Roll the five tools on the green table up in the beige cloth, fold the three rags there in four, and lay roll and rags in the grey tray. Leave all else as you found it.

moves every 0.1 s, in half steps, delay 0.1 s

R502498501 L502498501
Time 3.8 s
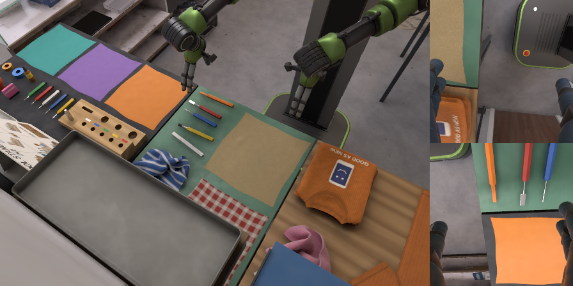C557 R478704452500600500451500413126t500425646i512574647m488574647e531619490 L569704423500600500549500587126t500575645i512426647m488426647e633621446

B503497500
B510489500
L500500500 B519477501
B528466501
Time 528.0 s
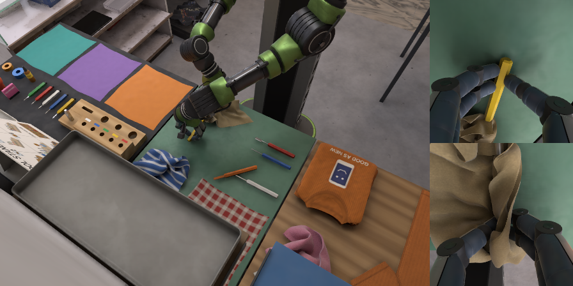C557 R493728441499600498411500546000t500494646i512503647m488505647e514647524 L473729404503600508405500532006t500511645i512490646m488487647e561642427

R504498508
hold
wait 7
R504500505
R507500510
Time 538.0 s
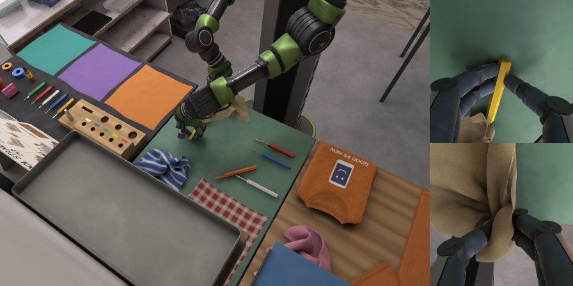C557 R499728453501600500407501536000t500495645i512503647m488505647e519644531 L473729404503600508405500532007t500511645i512488647m488486647e561642427

hold
hold
hold
hold
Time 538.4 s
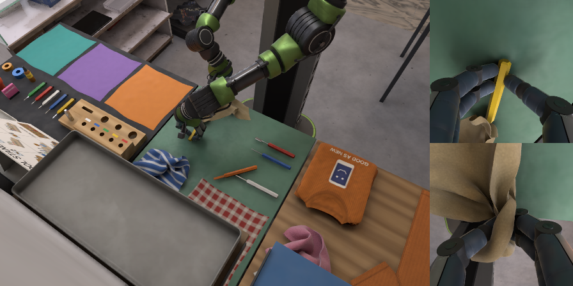C557 R499728453501600500407501536000t500495645i512503647m488505647e519643532 L473729404503600508405500532007t500511645i512488647m488486647e561642427

hold
hold
hold
hold
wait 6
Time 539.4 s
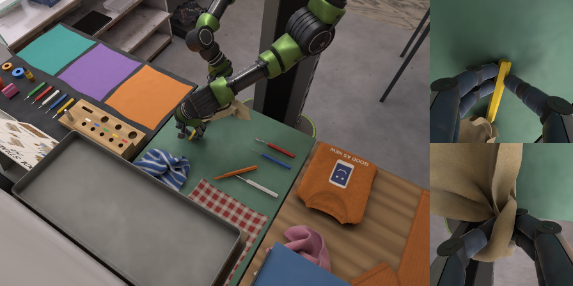C557 R499728453501600500407501536000t500495645i512503647m488505647e519643532 L473729404503600508405500532007t500511645i512488647m488486647e561642427

hold
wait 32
R502500504500498500500
R506500509500494500500
R508500513500492500500
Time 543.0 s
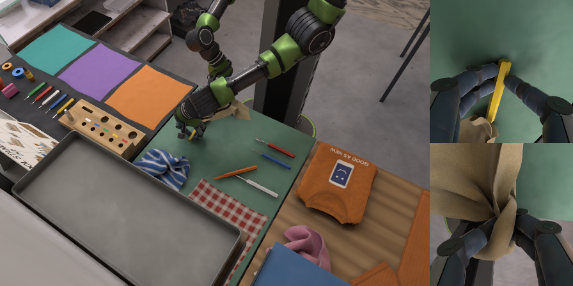C557 R499728454501600500406501535000t500495645i512503647m488505647e519643532 L473729404503600508405500532007t500511645i512488647m488486647e561642427

R506500515502492501500
R506500515502492501500
R506500515500492500500
hold
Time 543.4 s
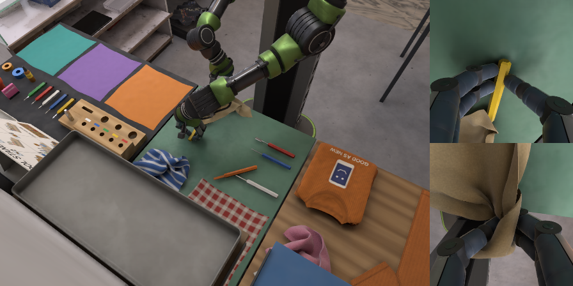C557 R500728456500600500405500531000t500495645i512503647m488505647e520643534 L473729404503600508405500532007t500511645i512488647m488486647e561642427

R505500506500498500500
hold
hold
hold
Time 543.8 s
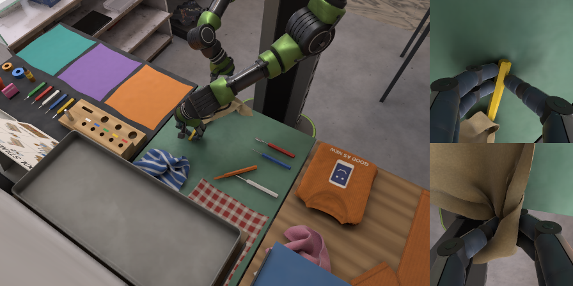C557 R500728457500600500405500530000t500495645i512503647m488505647e520642534 L473729404503600508405500532007t500511645i512488647m488486647e561642427

hold
hold
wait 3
R504500508500498500500
R506500512500494500500
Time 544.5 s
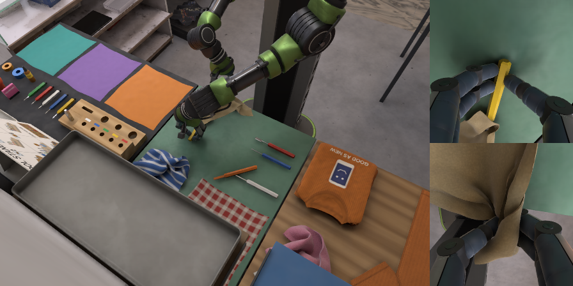C557 R500728457500600500405500530000t500495645i512503647m488505647e520642534 L473729404503600508405500532007t500511645i512488647m488486647e561642427

R506500515500492500500
R508500516501492498500
R508500519501492498500
R508502519501492498500
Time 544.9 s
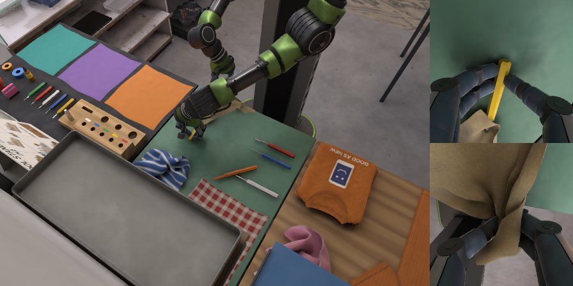C557 R501728458500600499403500526000t500495645i512503647m488505647e521642535 L473729404503600508405500532007t500511645i512488647m488486647e561642428

R508502516
hold
hold
hold
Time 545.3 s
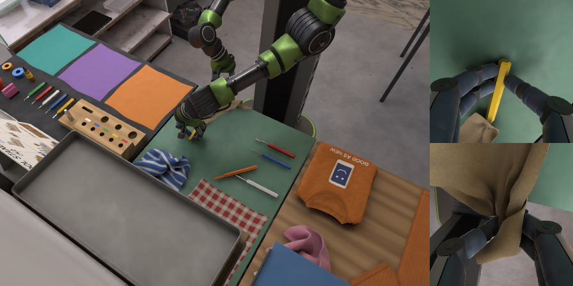C557 R501728460500600499403500523000t500495645i512503647m488505647e521642535 L473729404503600508405500532007t500511645i512488647m488486647e561642427

hold
hold
hold
hold
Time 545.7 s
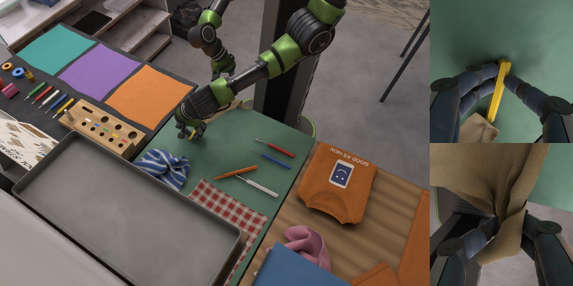C557 R501728460500600499403500523000t500495645i512503647m488505647e521642535 L473729404503600508405500532007t500511645i512488647m488486647e561642428

hold
R506500512502498501500
R508500516502494501500
R510500520500492500500
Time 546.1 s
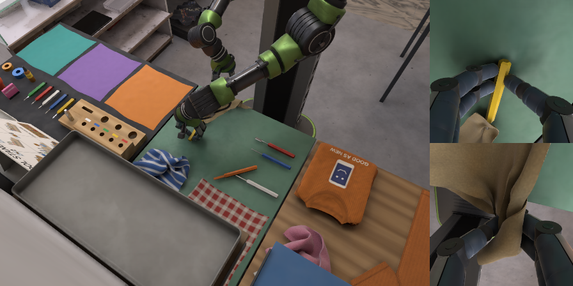C557 R501728460500600499403500523000t500495645i512503647m488505647e521641536 L473729404503600508405500532007t500511645i512488647m488486647e561642428

R511500521501492498500
R511500521501492498500
R511500521503492500500
R511500521m500474484
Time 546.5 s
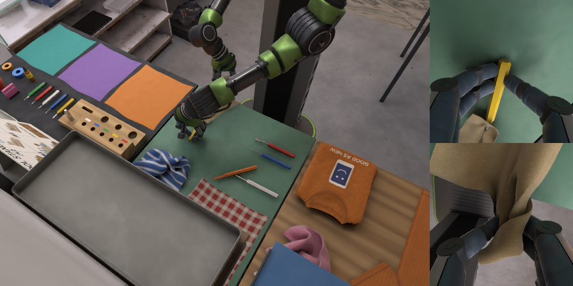C557 R502728461500600499402500518000t500495645i512504647m488505646e522641537 L473729404503600509405500532007t500511645i512488647m488486647e561642428

Lt500493498i500507498m500508498
hold
Lm500509497
Lt500492497i500508497
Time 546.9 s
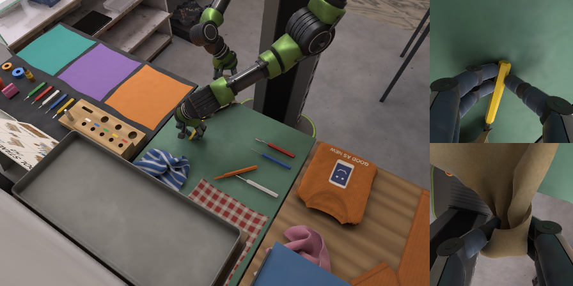C557 R503728464500600500401500516000t500495645i512504647m488505646e522640538 L473729404503600508405500532008t500512645i512488647m488486647e561642427

Lt500491497m500510497
Lt500490496i500509497m500511497
R498502496
R498502496 Lt500488495i500510496m500512496
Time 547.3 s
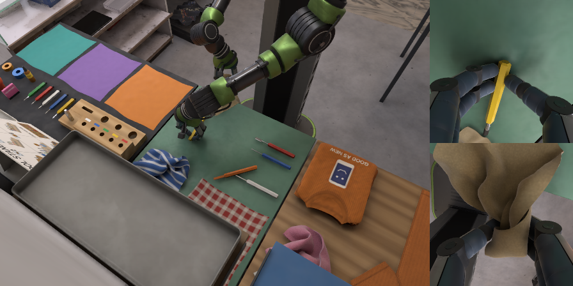C557 R503728464500600500401500516000t500495645i512504647m488505646e522640538 L473729404503600508405500532008t500512645i512488647m488486647e561642427

hold
R500500497 Lt500487495i500512496m500513495
hold
hold
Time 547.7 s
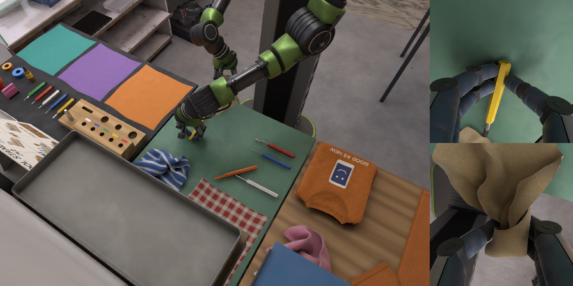C557 R503728464500600500401500516000t500495645i512504647m488505646e522640538 L473729404503600508405500532007t500512645i512488647m488486647e561642427

Lt500486494i500512495m500514495
hold
Lt500484493i500514494m500515494
hold
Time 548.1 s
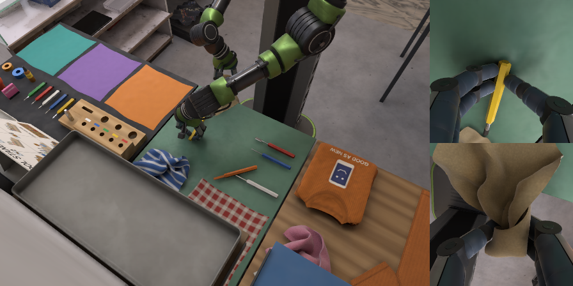C557 R503728464500600500401500516000t500495645i512503647m488505646e522640538 L473729404503600508405500532007t500512645i512488647m488486647e561642427

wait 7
L504512498497502500500t500492497i500507498m500508498
L503510500495504504500t500501500i500501500m500501500
L504510501492506504500t500502500i500499500m500499500
L503510502492508504500t500503500i500497500m500497500
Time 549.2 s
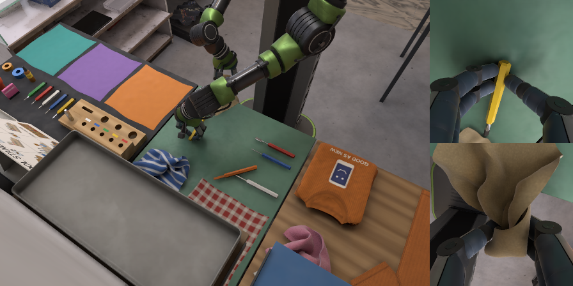C557 R503728464500600500401500516000t500495645i512503647m488505646e522640538 L473729404502600506406500533009t500513645i512488647m488485647e562642428

L505510506493510502500t500503500i500496500m500496500
L508508513496510502500t500504500i500494501m500495500
L513508522496510502500t500505501i500493501
L517508530496510502500t500505501i500493501m500495500
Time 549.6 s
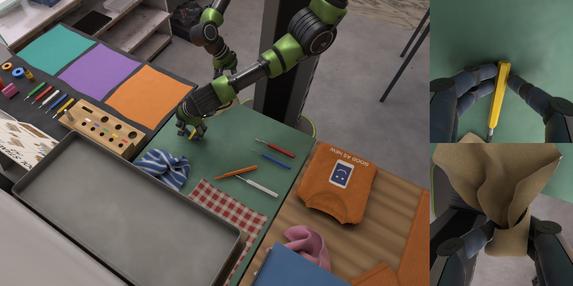C557 R503728463500600500401500516000t500495645i512503647m488505646e522640538 L473730405501600503407500537013t500516645i512486646m488484646e563643429

L524510538497510500500t500504501i500494501
L524512541497508500500t500504501i500495501
L520512533498506499500
L514512521t500499500i500501500m500501500
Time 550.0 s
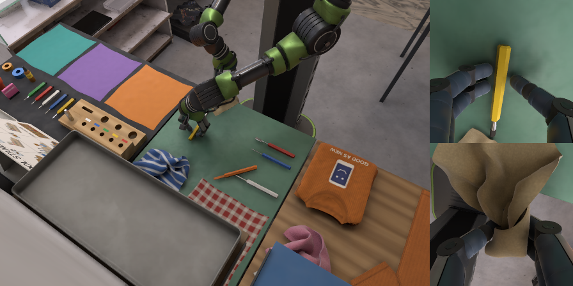C557 R503728463500600500401500516000t500495645i512503647m488505646e522640538 L476730411499600500410499543021t500519645i512481646m488480646e568646433

L510512510501502498500t500493498i500506499m500505499
Lt500486495i500512497m500511497
Lt500482492i500514495m500513495
Lt500489495i500510497m500509497
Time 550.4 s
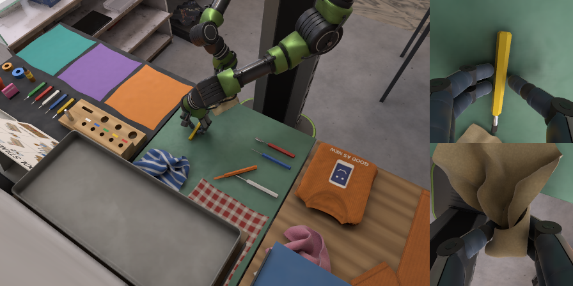C557 R503728463500600500401500516000t500495645i512503647m488505646e522640538 L477730412499600500410500544010t500512643i512486645m488485645e569646433

Lt500496499i500504500m500503500
Lt500500501i500501501m500501501
Lt500496499i500504500m500503500
Lt500493498i500506499m500505499
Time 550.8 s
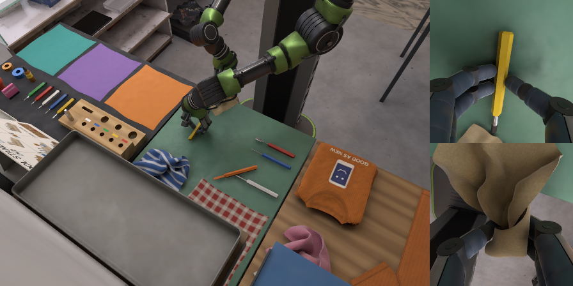C557 R503728463500600500401500516000t500495645i512503647m488505646e522640538 L477730412500600500410500544010t500513643i512486645m488485645e569646433

Lt500492497i500507498m500506498
hold
Lm500507498
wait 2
R498490499497498500500 L506498502500502500500
R497480498 L506486502499504502500
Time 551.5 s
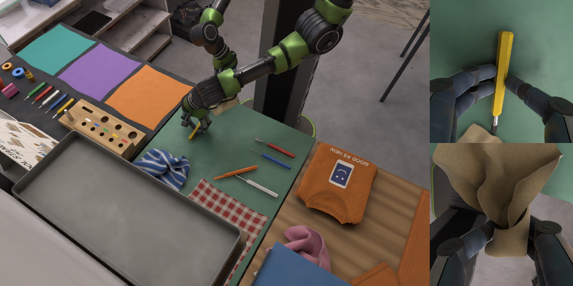C557 R503728463500600500401500516000t500495645i512503647m488505646e522640538 L477730412500600500410500544009t500512643i512486645m488485645e569646433

R495470496496496502500 L507476500497506500500
R495468496 L506468499496506502500
R496466495498496503500 L507472498496506502500
R495466494498496503500 L508478499496506502500
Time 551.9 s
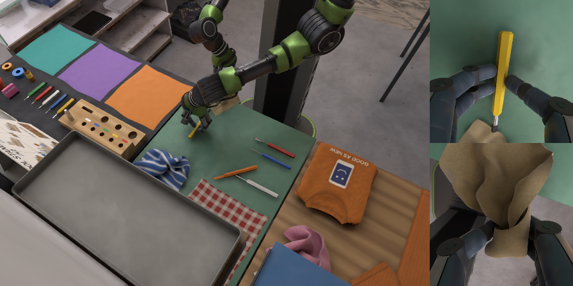C557 R502723463499600498401500514000t500495645i512503647m488505646e523640539 L478726412499600498412500547009t500512643i512486645m488486645e572647435

R493466492496496502500 L510484497496514502500
R492464491495494504500 L512488497494524501500
R490462490495494504500 L519490495494530501500
R491460488494494505500 L528492493496532499500
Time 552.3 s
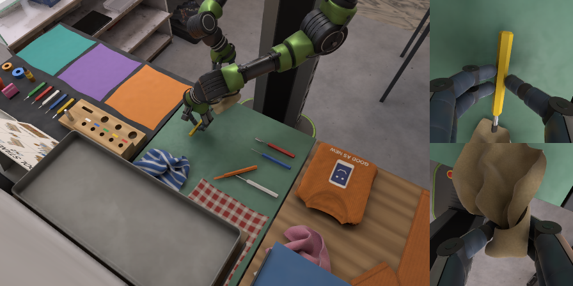C557 R500717461498600496401498511000t500495645i512503647m488505646e524639539 L479724411498600495417501555009t500512643i512486645m488486645e573647435

R490460487494494505500 L535494494496532499500
R490458487494494505500 L539494492494532498500
R488458486495494504500 L543494493493532500500
R486456485495496504500 L547494491493532500500
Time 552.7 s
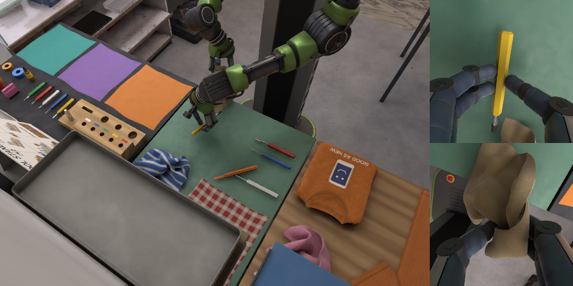C557 R498710459495600492400496508000t500495645i512503647m488505646e524639539 L485722410497600492429503570009t500512643i512486645m488486645e577648435

R486456482495494504500 L552496491493532500500
R486456482494494505500 L553494490494532498500
R486456479494494505500 L556496490494532498500
R486456479494494505500 L556496490496532499500
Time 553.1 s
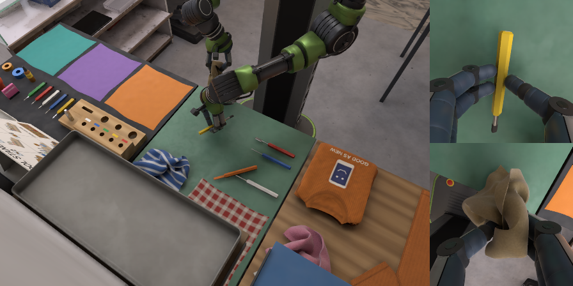C557 R496702455493599488400494505000t500495645i512503647m488505646e524640538 L493722408495599489444506582009t500512643i512486645m488486645e583650437

R486458479495494504500 L557498491493532500500
R486458479495494504500 L557498491493532500500
R485460476495494504500 L554498491493532500500
R485460476494496505500 L554498491494532498500
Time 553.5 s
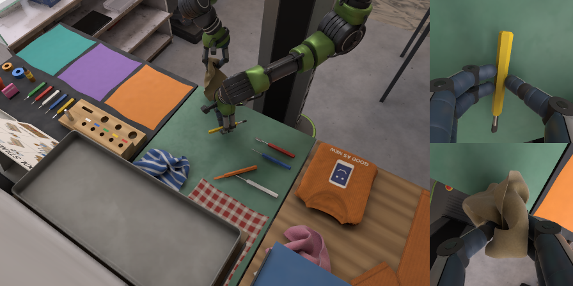C557 R493695452491598485400492501000t500495645i512503647m488505646e523641535 L503721406493599486461510591009t500512643i512486645m488486645e589651439

R487462475492496507500 L552498494494532498500
R486462472491496506500 L554500495494532495500
R486462469491496506500 L555500497492532494500
R485462466490496507500 L558500496492532494500
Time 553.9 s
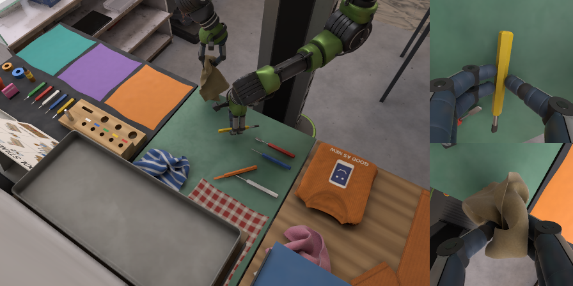C557 R490688447489597480401488499000t500495645i512503647m488505646e521643532 L512721405491598484479514597009t500512643i512486645m488486645e594651442

R485464464490496507500 L562502497491532496500
R485464461490496507500 L564502498492532497500
R485464461490496507500 L566502500492530494500
R484462458490496507500 L564502498492530494500
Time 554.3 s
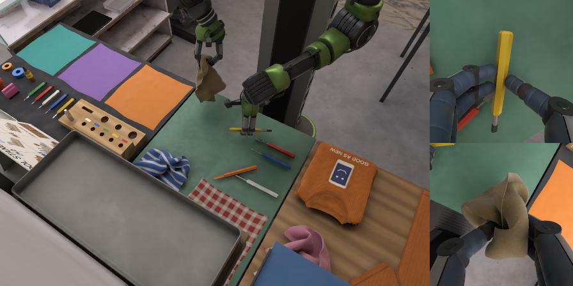C557 R487682440485595474401484498000t500495645i512503646m488505646e518645527 L522721404490598481499519598009t500512643i512486645m488486645e600651446

R484464458491498508500 L564502498492530494500
R483464457490498507500 L563502500491532496500
R483468457490496507500 L560504500491532496500
R484468458491496506500 L556504499491532496500
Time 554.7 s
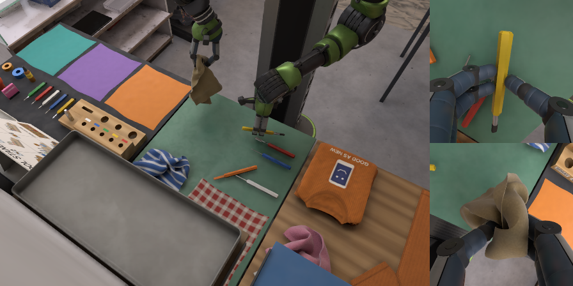C557 R484676432482593468402480497000t500495645i512503646m488505646e514648522 L533722404489597478517523596009t500512643i512486645m488486645e606651450

R486470459491496506500 L550504500492532494500
R487472460490496507500 L546504499492530494500
R488476463490496507500 L537506501492530494500
R487478465490498507500 L533506500494530495500
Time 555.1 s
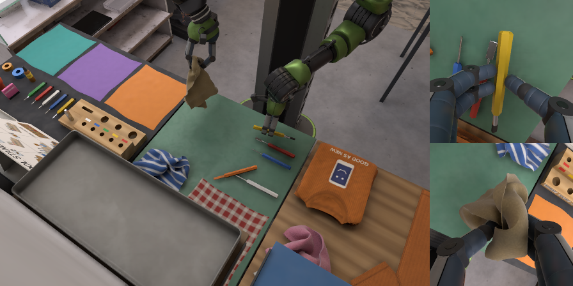C557 R481671425479590462403476496000t500495645i512503646m488505646e511649516 L542723403487596476536527589009t500512643i512486645m488486645e610650454

R490480467492498507500 L526510499498524496500
R489480469494500505500 L521514499501514496500
R492482471495500504500 L514520498505508494500
R493486477493500502500 L508522499505504494500
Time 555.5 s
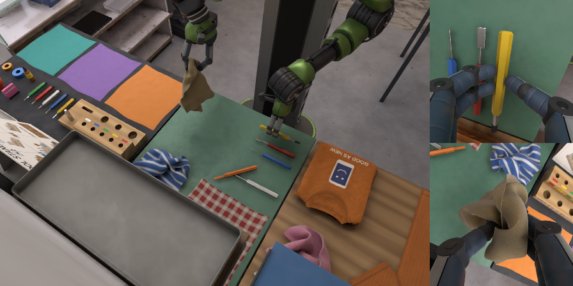C557 R479667419476588458404472496000t500495645i512503646m488505646e508650511 L546725403486596477548527584009t500512643i512486645m488486645e611650455

R496490482 L506522499506504495500
R497494488 L504520501505502496500
L502518501505500496500
R500496497 L502514501
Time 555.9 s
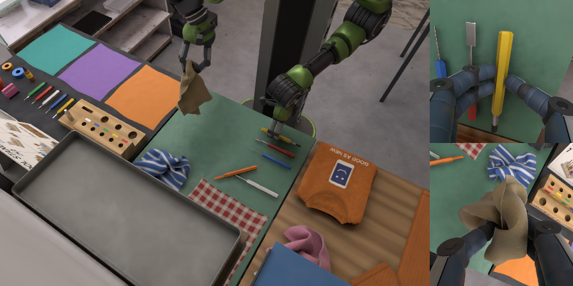C557 R478666415476587456404472497000t500495645i512503646m488505646e507651509 L547729403489597480551523583009t500512643i512486645m488486645e608651453

L500510500504500498500
R500498500 Lt500493498i500508497m500507498
hold
hold
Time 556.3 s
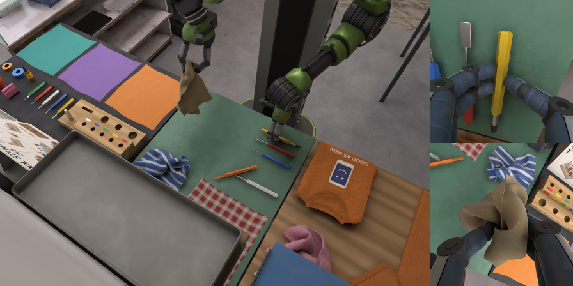C557 R478665415476586456404472497000t500495645i512503646m488505646e507651509 L547730403490598483551520584009t500511643i512486646m488485645e607651452

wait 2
R502498501
R502498504
hold
Lt500495499i500509497m500509497
